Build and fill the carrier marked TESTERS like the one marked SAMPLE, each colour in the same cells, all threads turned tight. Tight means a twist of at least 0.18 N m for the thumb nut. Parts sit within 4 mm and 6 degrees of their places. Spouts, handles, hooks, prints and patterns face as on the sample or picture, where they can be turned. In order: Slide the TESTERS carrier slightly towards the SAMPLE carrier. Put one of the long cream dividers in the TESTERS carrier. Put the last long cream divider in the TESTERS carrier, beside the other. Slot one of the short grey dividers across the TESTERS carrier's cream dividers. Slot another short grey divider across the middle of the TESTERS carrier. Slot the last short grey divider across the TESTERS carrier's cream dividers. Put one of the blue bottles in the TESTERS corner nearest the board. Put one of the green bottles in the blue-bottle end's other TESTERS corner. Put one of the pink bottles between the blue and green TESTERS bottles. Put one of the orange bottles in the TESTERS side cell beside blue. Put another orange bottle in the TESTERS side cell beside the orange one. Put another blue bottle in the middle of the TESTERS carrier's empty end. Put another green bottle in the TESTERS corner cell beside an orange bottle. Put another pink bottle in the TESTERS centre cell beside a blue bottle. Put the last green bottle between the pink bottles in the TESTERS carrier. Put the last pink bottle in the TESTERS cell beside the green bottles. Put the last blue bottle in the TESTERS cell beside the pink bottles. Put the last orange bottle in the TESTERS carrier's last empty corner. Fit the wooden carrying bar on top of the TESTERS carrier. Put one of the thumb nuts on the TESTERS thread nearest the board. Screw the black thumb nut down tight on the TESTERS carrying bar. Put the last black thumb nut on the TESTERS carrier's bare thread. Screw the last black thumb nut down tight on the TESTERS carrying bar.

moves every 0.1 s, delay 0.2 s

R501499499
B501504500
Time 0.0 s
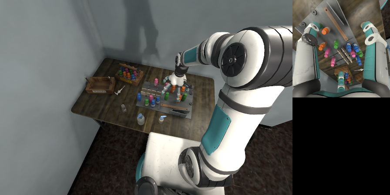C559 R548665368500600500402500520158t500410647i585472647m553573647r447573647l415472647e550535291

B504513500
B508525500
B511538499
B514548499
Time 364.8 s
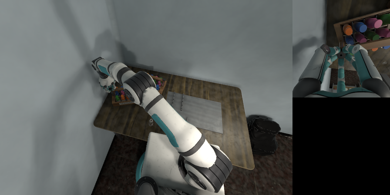C559 R430689386500600500551500414021t500482647i518494646m510514647r488515646l482494646e495590315

R501500499500549500500t500511494i486505492m490487491r509488492l513503492
R501500499500553500500t500512493i485506491m489486490r510487491l515503491
R501500499500553500500t500514493i483506490m488484489r511485490l517504490
R501500499500553500500t500513493
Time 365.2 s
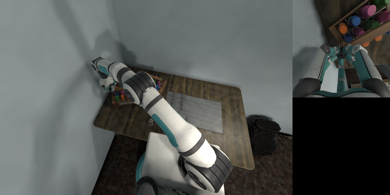C559 R430689386500600500511500401020t500482647i517494646m511514647r489515646l482495646e495590315

R501500499501554500500l516503491
R501500499501554500500
R501500499500554500500
R501500499500554500500
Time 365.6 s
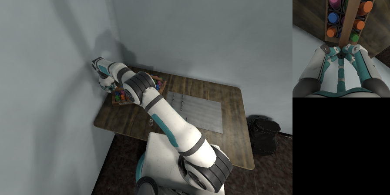C559 R430690386500600500430500429020t500483646i517494646m511514647r489515646l482495646e495590315

R501500499500553500500
R501500499501553500500
R501500499501554500500
R501500499500554500500
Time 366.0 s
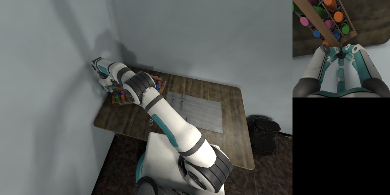C559 R430690386500600500401500490020t500483646i517494646m511514647r489515646l482495646e495590315

R501500499500554500500
R502500499500553500500
R502500499500553500500i483507490m487485489r511486491l517502491
R502500499500554500500
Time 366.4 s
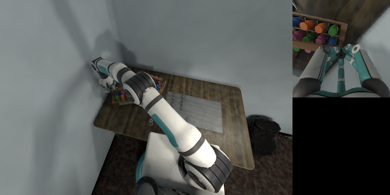C559 R430690386500600500423500564020t500482647i517494646m511514647r489515646l482495646e495590315

R502500499500554500500
R502500499501553500500
R502500499500540500500
R502500499500519500500
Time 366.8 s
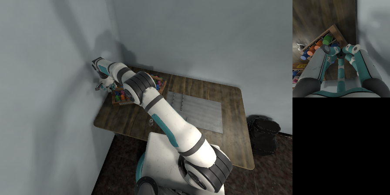C559 R430690386500600500491500600020t500482647i518495646m511514647r489515646l482494646e495590315

hold
hold
Rt500510495i488505493m491489493r509491494l512502494
Rt500503498i496501498m497497498r503497498l504501498
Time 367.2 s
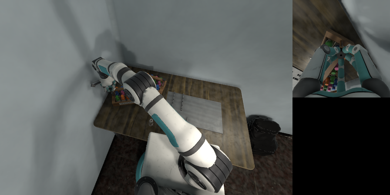C559 R430690386500600500527500596021t500481647i518494646m511514647r489515647l482494646e495590315

Rt500499500i501500500m500501500r499500500l499500500
Rr499500500
Rm500501500r499501500l499500500
Rt500499500i501500500m500501500
Rt500497500i503499500m502503500r498503500l497499500
Rt500493500i506498500m504506500r497505500l494498500
Rt500494499i506498499m504505499r498504500l495498500
Rt500497500i503499500m502503500
Rl500500501
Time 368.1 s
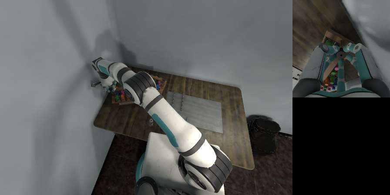C559 R430690386500600500527500596029t500477647i522493647m513518647r486518647l478493646e495590315

R500497498i499500500
R500496498500495500500i499500500
R501496499500476500500
R501498499500457500500
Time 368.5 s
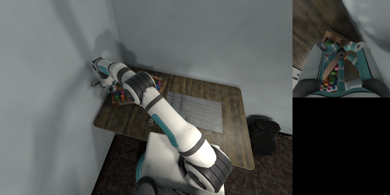C559 R430689386500600500524500597035t500474647i525492646m515521647r485520647l476492647e495590315

R501499499500448500500
R501499498500447500500
R501499498500447500500
R501498499500447500500
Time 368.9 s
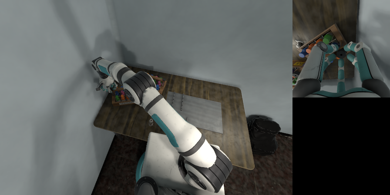C559 R430689386500600500465500594035t500474647i524492646m515521647r485520647l476492647e495590315

R501498499500446500500
R501499499500446500500
R501499498500447500500
R501499498500447500500
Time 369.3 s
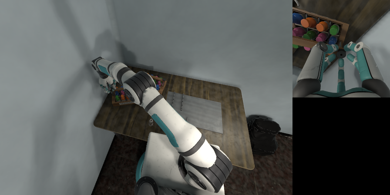C559 R430689386500600500405500532035t500474647i524492646m515521647r485520647l476492647e495590315

R501499499500446501500
R501499499500446501500
R501498499500447500500
R501498498501447500500
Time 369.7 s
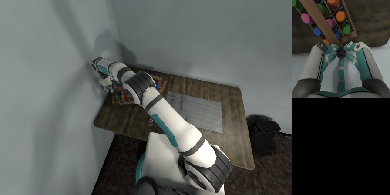C559 R430689386500600500407500464035t500474647i524492646m515521647r485520647l476492647e495590315

R501499498501447500500
R501499499500446500500
R501498499500446500500
R501498499500447500500
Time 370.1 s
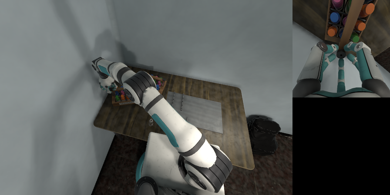C559 R430689386500600500459500409035t500474647i524492646m515521647r485520647l476492647e495589315

R501498498500447500500
R501499498500452500500
R501499499500470500500
hold
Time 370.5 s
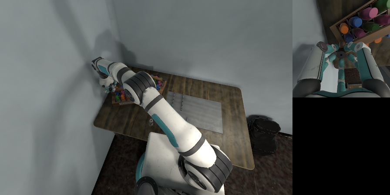C559 R430689386500600500535500407035t500474647i524492646m515521647r485520647l476492647e495590315

hold
Rt500501500m499499500l501500500
Rt500505500i497501500m497497500r502497500l504502500
Rt500506500i496501500m496496500r503496500l506502500
Rt500506500i496501500m496495500r503496500
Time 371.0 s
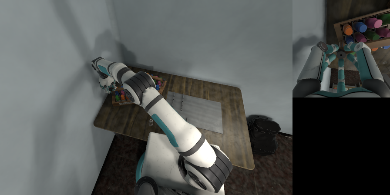C559 R430689386500600500551500414033t500476647i524492646m514520647r485520647l477492647e495590315

Rt500506500i496501501m497495500r503496500l506502500
Rt500506499i496502500m497495499r503496499l502500499
Rt500501499i495502500m499499499r500499499
Ri494502499r500500499
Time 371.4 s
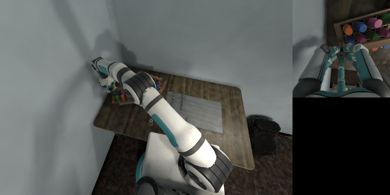C559 R430689386500600500551500414023t500482648i520493647m511516648r488517647l481494648e495590315

Rt500506497i495502497m496494497r504494497l508503497
Rt500511495i489504493m492488493r509488493l515505493
Rt500514494i485505491m490485491r511485491l519506490
R501499498r511486491
Rm489485490
R502500498500514500500
R502500498500535500500
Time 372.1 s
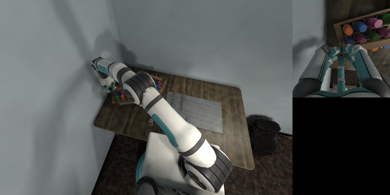C559 R430689386500600500551500414020t500483647i517494646m511515647r489515646l483495647e495590315

R502500498500548500500t500513493i485506491r511486491l518504490
R501500498500553500500t500514492i483507490m487484489r511485490l520505489
R501500498500554500500
R501500498500554500500
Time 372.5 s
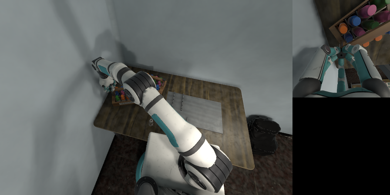C559 R430689386500600500501500400020t500483647i517493646m511514647r489515646l482495647e495590315

R501500498500553500500i484507490l520504489
R501500498500553500500
R501500499500554500500
R501500499500554500500
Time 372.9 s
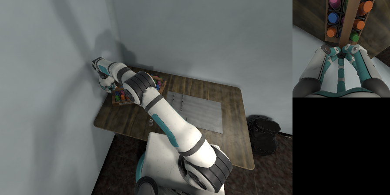C559 R430689386500600500430500429020t500483647i517494646m511515647r489515646l483495647e495590315

R501500499500554500500
R501500499500553500500
R501500499500553500500
R501500499500554500500
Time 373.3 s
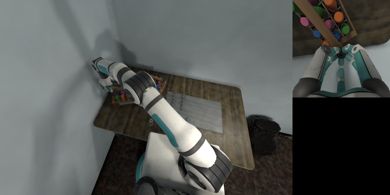C559 R430690386500600500400500500020t500483647i517494646m511515647r489515646l483495647e495590315

R501500499500554500500
R501500499500553500500
R501500499500553500500i484508490m487484489l520503489
R501500499500554500500
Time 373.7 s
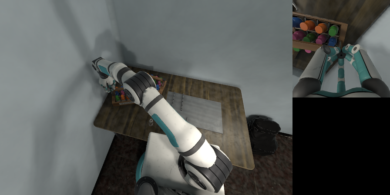C559 R430690386500600500430500571020t500483647i517494646m511515647r489515646l483495647e495590315

R501500499500554500500
R501500500500553500500
R501500500501540500500
R502500499501519500500
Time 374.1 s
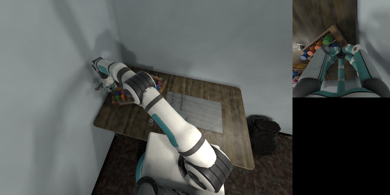C559 R430690386500600500501500600020t500483647i517494646m511515647r489515646l483495647e495590315

hold
hold
R501499499500500500500
hold
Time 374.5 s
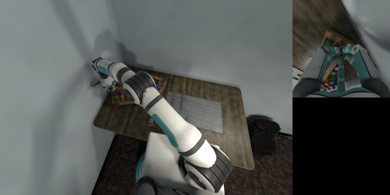C559 R430690386500600500527500596020t500483647i517494646m510515647r489515646l483494647e495589315

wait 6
Rt500513493i486507491m488486490r511487491l518504490
Rt500506497i493503496m494493496r505494496l508502496
Rt500499500i500500501m500499500r500500501l500500501
Ri501500500m501500500r500501500l499500500
R501499498m500501500r500501500
Rt500500499i500500499m500501499r500501499l500500499
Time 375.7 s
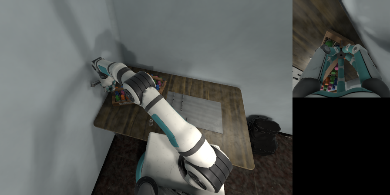C559 R430689386500600500527500596024t500481647i519493647m512516648r488516647l481494648e495590315

Rt500498499i501500499m501502499r499501499l499499499
Rt500494499i505498499m503505499r497504499l494498499
Rt500493500i508498500m504506499r496506500l493497499
Rt500495500i506498500m503504500r497504500l495498500
Rt500498500i502500500m501501500r499501500l498499500
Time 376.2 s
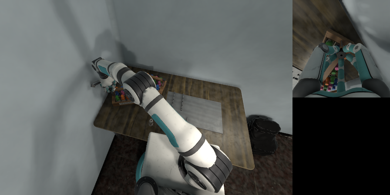C559 R430690385500600500527500596032t500476646i523492646m514520646r485520646l477493646e495589315

R501498499i499500500r501499500
R502497500500499500500
R502497500500484500500
R501498499500463500500
R500499498500450500500
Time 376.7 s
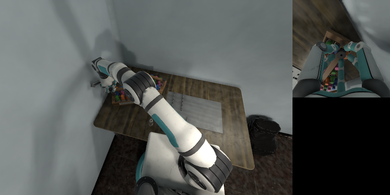C559 R430689386500600500524500597036t500474646i525492646m515521646r485521646l475492646e495589315

R501499498500447500500
R501499499500447500500
R501498499500447500500
R501499499500446500500
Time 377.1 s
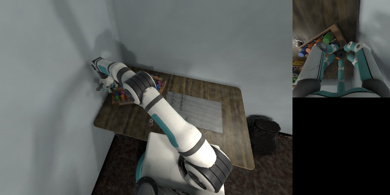C559 R430689386500600500455500589035t500474646i524492646m515521646r485520646l475492646e495590315

R501499498500446500500
R501499498500447500500
R501498499500447500500
R501498499500446500500
